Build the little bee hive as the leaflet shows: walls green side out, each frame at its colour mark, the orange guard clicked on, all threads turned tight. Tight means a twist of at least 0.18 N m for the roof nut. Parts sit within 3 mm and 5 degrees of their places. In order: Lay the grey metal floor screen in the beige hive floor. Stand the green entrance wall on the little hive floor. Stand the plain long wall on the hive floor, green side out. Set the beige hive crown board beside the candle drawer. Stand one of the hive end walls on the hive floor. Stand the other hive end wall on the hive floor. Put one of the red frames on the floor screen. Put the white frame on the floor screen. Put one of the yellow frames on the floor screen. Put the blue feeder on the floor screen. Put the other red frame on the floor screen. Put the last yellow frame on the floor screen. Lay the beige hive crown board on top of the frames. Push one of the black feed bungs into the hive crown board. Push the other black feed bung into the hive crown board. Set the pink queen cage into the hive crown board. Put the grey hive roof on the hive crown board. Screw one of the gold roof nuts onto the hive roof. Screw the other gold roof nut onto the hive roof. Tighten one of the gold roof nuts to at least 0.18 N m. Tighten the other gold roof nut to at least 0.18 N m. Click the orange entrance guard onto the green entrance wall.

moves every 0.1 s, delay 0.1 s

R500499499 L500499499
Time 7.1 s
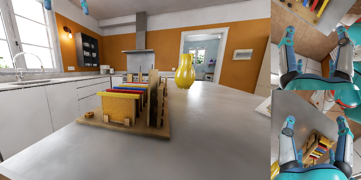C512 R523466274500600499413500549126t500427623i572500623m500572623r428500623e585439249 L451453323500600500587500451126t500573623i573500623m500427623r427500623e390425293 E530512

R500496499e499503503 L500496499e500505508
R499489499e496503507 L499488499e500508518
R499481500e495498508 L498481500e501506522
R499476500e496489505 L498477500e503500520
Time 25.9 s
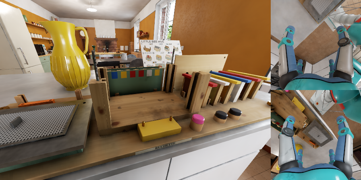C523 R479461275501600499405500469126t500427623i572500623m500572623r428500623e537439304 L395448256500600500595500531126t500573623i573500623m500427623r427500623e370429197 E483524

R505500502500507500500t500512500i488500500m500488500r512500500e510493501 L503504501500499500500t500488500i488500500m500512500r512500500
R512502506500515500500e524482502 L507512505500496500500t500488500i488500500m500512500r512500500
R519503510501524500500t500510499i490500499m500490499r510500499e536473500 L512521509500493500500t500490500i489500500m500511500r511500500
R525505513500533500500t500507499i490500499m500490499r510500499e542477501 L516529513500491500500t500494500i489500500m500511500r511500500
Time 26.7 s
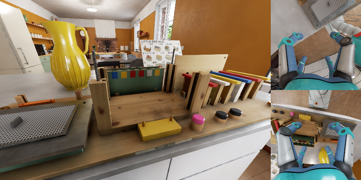C524 R495465285501600499409501541090t500446623i549500623m500549623r451500623e560429306 L404468264500600500588500548090t500554624i549500623m500451623r451500623e370430202 E483524

R531506516500541500500t500508500i488500500m500488500r512500500e537499499 L519535515500489500500t500492500i488500500m500512500r512500500
R531506516500540500500t500509500i488500500m500488500r512500500e536499497 L519535515500489500500t500491500i488500500m500512500r512500500
R530507517500540500500t500509500i488500500m500488500r512500500e536500495 L519536516500490500500t500491500i488500500m500512500r512500500
R530506517500541500500t500511500i488500500m500488500r512500500e534500493 L519535516500490500500t500490500i487500500m500513500r513500500
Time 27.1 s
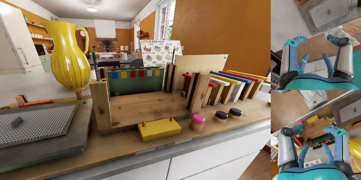C523 R508469292500600499449501586067t500455623i535500623m500535623r465500623e576429306 L412484271500600499579500561067t500545624i536500624m500464624r464500624e371431211 E483524

R530506517500541500500t500512500i488500500m500488500r512500500e533500491 L518535515500489500500t500488500i487500500m500513500r513500500
R530506516500541500500t500512500i495500500m500495500r505500500 L519535515501490500500t500487500i494500500m500506500r506500500
R530506516500540499500t500512500i495500500m500495500r505500500 L519535515501490501500t500487499i495500499m500505499r505500499
R530506517500540499500t500507500i498500499m500498499r502500499 L519535515500490501500t500495499i493500498m500507498r507500498
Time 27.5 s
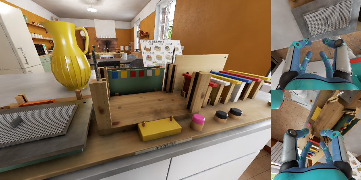C523 R521472300500600499508501600042t500469623i524500623m500524623r476500623e591429302 L420500278500600499569501573042t500531624i524500624m500476624r476500624e373433223 E483524

R530507517501541500500t500509497i483500494m500483494r517500494 L519535515500489500500t500485493i475500488m500525488r525500488
R530507516501541500500t500503500i498500500m500498500r502500500e528502486 L519535515501489500500t500496499i498500499m500502499r502500499e513510530
R530506516500540500500t500509497i488500495m500488495r512500495e526502486 L518534515501490500500t500486494i484500491m500516491r516500491e515511529
R530506516500540500500t500520490i476500485m500476485r524500485e524505487 L516530513500491500500t500504503i512500505m500488505r488500505
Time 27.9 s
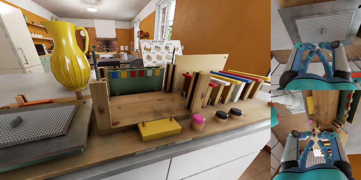C524 R534475308501600499564500577025t500478622i516500621m500516621r484500621e604431297 L429516285499600499556501583018t500519620i511500619m500489619r489500619e378437237 E483524

R530506517500541500500t500501500i501500500m500501500r499500500e522506487 L513525511500493500500t500499500i499500500m500501500r501500500
R530506517500541500500t500494503i512500505m500512505r488500505e521506487 L509515507500495500500t500506504i513500506m500488506r487500506
R530506516501540500500t500489506e518506488 L504507502i508500503m500492503r492500503
R530506516501540499500i510500504r490500504e517506488
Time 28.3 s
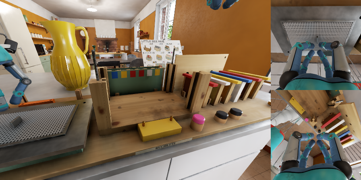C524 R547478316500600499597500526020t500482621i515500621m500515621r485500621e614433292 L433525289499600498548502588023t500520622i516500621m500484621r484500621e383442246 E483524

R530506516500540500500 L501499499
R530506516500540500500m500502501
R530507517500541500500
R530507517500541500500
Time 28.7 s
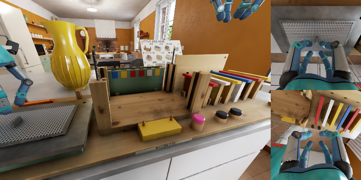C524 R560482323500600499594499466030t500478623i521500623m500521623r479500623e621436287 L434525289499600499548502588030t500522623i521500623m500479623r479500623e384442247 E483524

R529506516501539499500
R526505514500535499500
R522504511500530500500
R514502507501519500500
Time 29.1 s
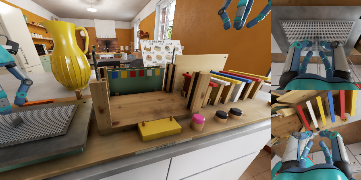C523 R572485330501600499562499421030t500478623i521500623m500522623r479500623e626439283 L434525289500600499548501588030t500522623i521500623m500479623r479500623e384442247 E483524

R507500503501509500500
R502499501500504500500
hold
R500499499 L500499500
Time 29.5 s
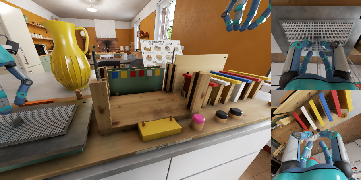C523 R575486332501600499550499413030t500478623i521500623m500522623r479500623e627440282 L434525289500600499548501588030t500522623i521500623m500479623r479500623e384442247 E483524

hold
hold
hold
R500498499 L500498499
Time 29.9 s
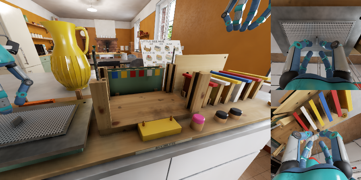C523 R575486332501600499550499413030t500478623i521500623m500522623r479500623e627440282 L434525290499600499548501588030t500522623i521500623m500479623r479500623e384442247 E483524

R500497498
L501498498
hold
L500498499
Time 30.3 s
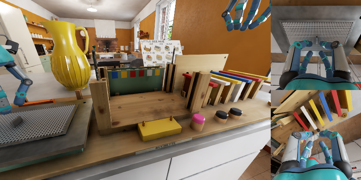C523 R575485332501600499550499413030t500478623i521500623m500522623r479500623e627440282 L434525289500600499548502588030t500522623i521500623m500479623r479500623e383442247 E483524

hold
L500501500501500500500
L501506502
L501512503501500500500
L501517503502500500500
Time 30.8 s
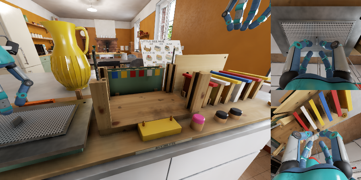C523 R575485332501600499550499413030t500478623i521500623m500522623r479500623e627440282 L434526290500600499548501588030t500522623i521500623m500479623r479500623e384443247 E483524

L500518501
L500515500
L500509499
L501503499
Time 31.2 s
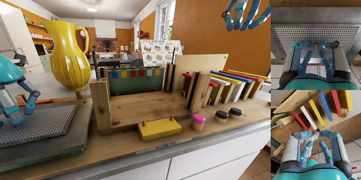C523 R575485332501600499550499413030t500478623i521500623m500522623r479500623e627440282 L434534291500600501548499588030t500522623i521500623m500479623r479500623e384447250 E483524

hold
hold
hold
Lt500495500i496500500m500504500r504500500
hold
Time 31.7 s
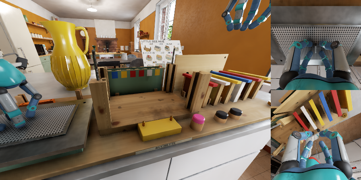C523 R575485332501600499550499413030t500478623i521500623m500522623r479500623e627440282 L434535291500600501548499588030t500522623i521500623m500479623r479500623e384447250 E483524

Lt500495500i496500500m500504500r504500500
Lt500495500i495500500m500505500r505500500
Lt500495500
Lt500495500i495500500m500505500r505500500
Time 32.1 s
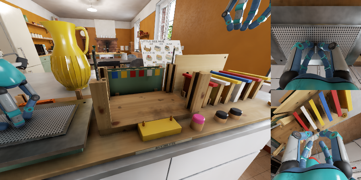C523 R575485332501600499550499413030t500478623i521500623m500522623r479500623e627440282 L434535291500600501548499588018t500515623i517500623m500483623r483500623e384447250 E483524

Lt500495500i495500500m500505500r505500500
Lt500495500i495500500m500505500r505500500
Lt500495500i495500500m500505500r505500500
Lt500500499i495500500m500505500r505500500
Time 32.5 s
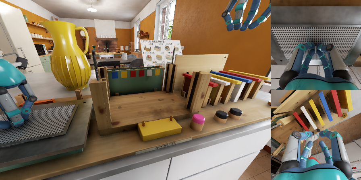C523 R575485332501600499550499413030t500478623i521500623m500522623r479500623e627440282 L434535291500600501548499588009t500510623i512500623m500488623r489500623e384447250 E483524

Lt500501500i500500499m500500499r505500500
Lt500496498i495500497m500505497r504500498
Lt500490496i489500494m500510494r509500494
Lt500487494i483500491m500517491r515500490
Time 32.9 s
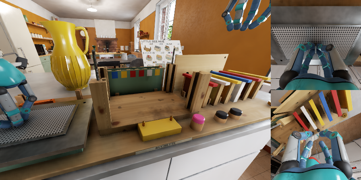C523 R575485332501600499550499413030t500478623i521500623m500522623r479500623e627440282 L434535291500600501548499588007t500509623i511500623m500489623r491500624e384447250 E483524

L500497499t500488493i483500490m500517490r516500490
L500494499
L500485499
L500472499
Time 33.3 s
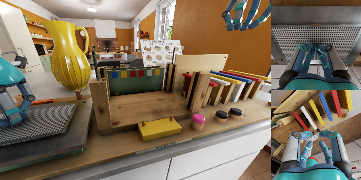C524 R575485332501600499550499413030t500478623i521500623m500522623r479500623e627440282 L434534290500600501548499588004t500508623i509500623m500491623r492500623e384447250 E483524

L501458499m500515491
L501448498e501473486
L502444498
L503442499
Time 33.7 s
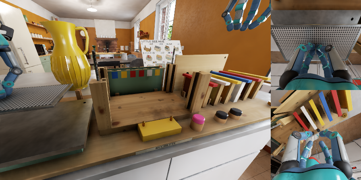C524 R575485332501600499550499413030t500478623i521500623m500522623r479500623e627440282 L434515290499600501548499588004t500508623i509500623m500491623r492500623e383439245 E483524

L511448504
L525455512500501500500
R501499500 L538467519
L545479522499501500500e539491527
